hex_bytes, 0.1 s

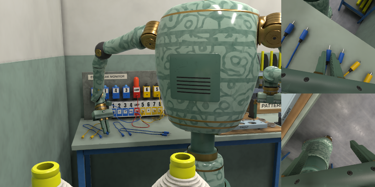R 634 337 1250, 0 100 0, 89 0 -45, 110. L -194 440 1375, 26 85 -45, -87 -1 -50, 12. Base. Camera 470, 0 17 99, 100 1 0

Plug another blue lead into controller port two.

8008008008008008000008447A274F8C77FE6A9FFB800800800
